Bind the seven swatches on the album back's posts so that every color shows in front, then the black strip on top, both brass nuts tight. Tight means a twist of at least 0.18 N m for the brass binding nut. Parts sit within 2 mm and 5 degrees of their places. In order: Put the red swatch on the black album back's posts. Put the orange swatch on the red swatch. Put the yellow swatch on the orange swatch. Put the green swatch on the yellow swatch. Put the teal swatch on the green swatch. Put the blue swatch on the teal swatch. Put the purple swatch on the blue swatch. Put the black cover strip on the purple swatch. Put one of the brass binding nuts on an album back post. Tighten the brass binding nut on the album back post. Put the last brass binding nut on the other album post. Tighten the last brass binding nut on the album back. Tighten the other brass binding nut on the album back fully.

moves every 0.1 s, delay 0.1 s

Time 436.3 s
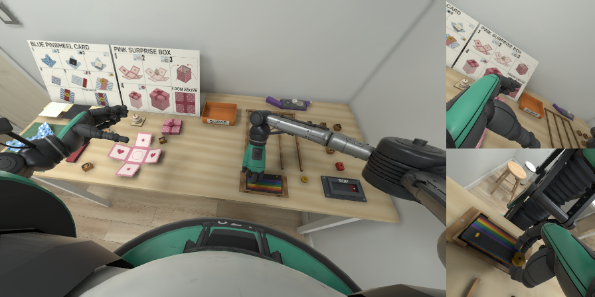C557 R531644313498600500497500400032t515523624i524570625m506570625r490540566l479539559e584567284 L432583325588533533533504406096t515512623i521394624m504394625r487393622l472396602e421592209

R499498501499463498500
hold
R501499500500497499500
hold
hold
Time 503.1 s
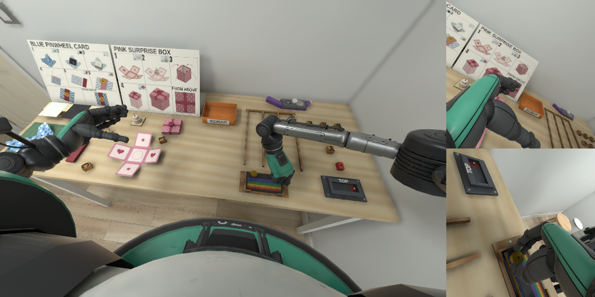C557 R553643311500600500555500416021t516529624i524565625m506566625r490540566l479539560e593561282 L432583325588533533533505406096t515512623i521394624m504394625r487393622l472396602e421592209

Rt502523492i498489497r500500497l501500497
Rt502523492i498489497m500488496r500500497l501500497
R500500500500505500500t502522492r500500497
R501500499500526500500t502521493i499490497m500489496r500500497l500500498
R501501499500547500500t501518494i499491497m500490496r500500497l500500498e511505489
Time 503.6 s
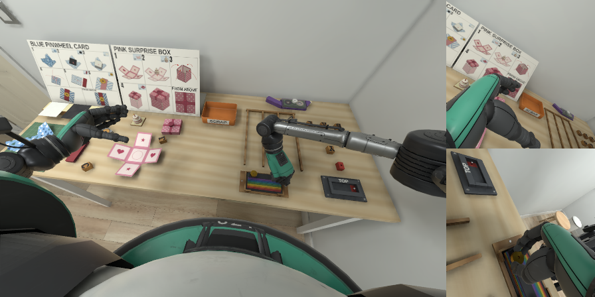C557 R553643311500600500550500413018t515531624i523563625m506565625r490540561l479539555e593562282 L432583325588533533533505406096t515512623i521394624m504394625r487393622l472396602e421592209

R501502499500558500500t501516495i499493498m500492497l500500498
R501502499500561501500t501514496i499495499m499494498r500501497l500501498
R501502498501561501500t501512496i499496498e529503471
R501501498501561501500t501510497i499496499m500495499l500501499
R501501498501561501500i499497499r500501499l500501499
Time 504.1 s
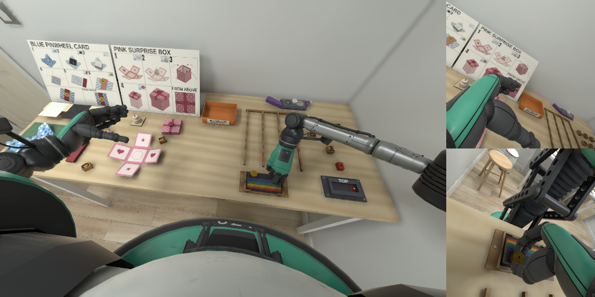C557 R553643311501600500452500412018t515530624i524563625m506565625r490541557l479540552e602564273 L432583325588533533533505406096t515512623i521394624m504394625r487393622l472396602e421592209

R501501499500561501500t502513496i499496499m500494498
R501501499500561500500t502514496i499495498m500493497r499502499l500501499e531490458
R501501499501560500500
R501501499501555501500t503514496i499494498m500492497
R501501499501550501500t503517495i499493498m499491497
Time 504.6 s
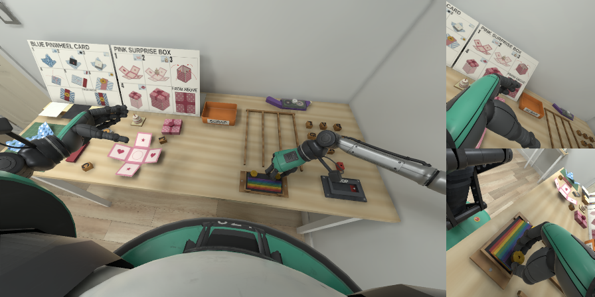C557 R553643311501600499400501499018t514531624i524563625m507565625r490543556l478542551e618561253 L432583326588533533533505406096t515512623i521394624m504394625r487393622l472396602e421592209

R501501499501546500500t503519494i499491498m499489496
R500501499501542500500e507497477
R499501499501539500500t502517494e502509474
R499501499501540500500t502516495m500490497e496522469
R499501499501542500500t502515495i498493498m500491497e491529469
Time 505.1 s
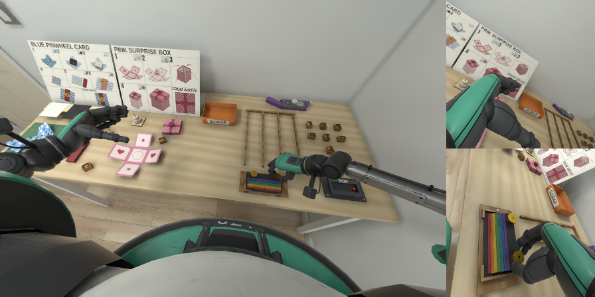C557 R553644310500600499427501569018t515532624i524563625m506565625r490543556l478542551e623559240 L432583326588533533533505406096t515512623i521394624m504394625r487393622l472396602e421592209

R499501499501545500500t502514496m500492497
R499501500501550499500t502512496i498494498
R499501500501556499500
R500501500501560499500i499494498
R500500500501561499500t502514496
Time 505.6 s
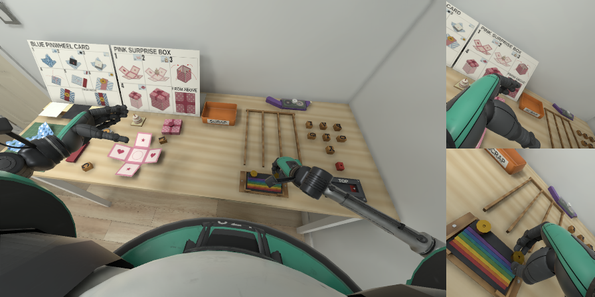C557 R552643311499600499506501600018t515531624i523563625m506565625r490543556l478542551e614576228 L432583326588533533533505406096t515512623i521394624m504394625r487393622l472396602e421592209

R500500500501562499500t502516495i499493498e439548505
R499500501500561499500t502517495i499492498m500491497
R499500500500544499500t501517495
R499500499500521499500
R500500499t501515495i498493498m499492497
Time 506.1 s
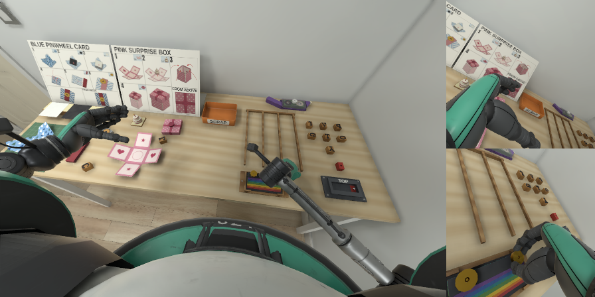C557 R552643311499600501583500556018t516531624i524563625m507565625r490543556l478542551e587598229 L432583326588533533533504406096t515512623i521394624m504394625r487393622l472396602e421592209

Rt501514496
Rt501512497i499494498m499493498
Rt500505499i500497499m500497499
R500499500t500500499i501500500m501500500
R501498500499483500500t500499500i500501500m501501500
R501499500499459500500t500499500i500502500m500502500e546477491
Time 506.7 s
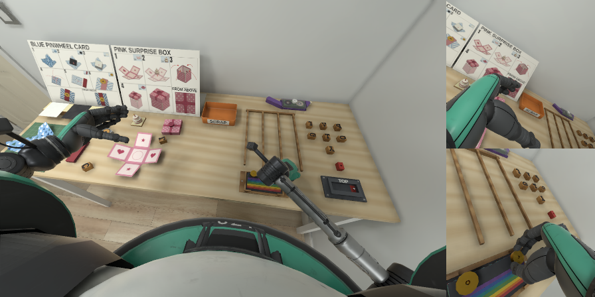C557 R552643311500600500584500554020t516530624i524564625m506566625r490543556l478542551e585599230 L432583326588533533533504406096t515512623i521394624m504394625r487393622l472396602e421592209

R501500499500444500500t500498500i500502500m500502500
R501500499500439500500t499498500i500503500m500503500
R501499499500438501500t499498500m500501500e557446500
R501499499500438501500i500502500
R501499499500444501500t500498500r500498503l500499501
